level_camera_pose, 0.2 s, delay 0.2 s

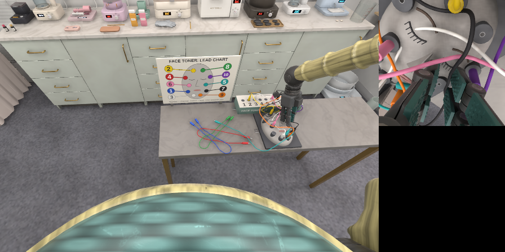R 506 719 586, 17 94 -28, 84 1 55, 18. Base. Camera 808, 0 80 60, 100 0 0
R627680396517594472584501555018 B500500500

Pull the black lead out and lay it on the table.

R627678397517594472584501555000
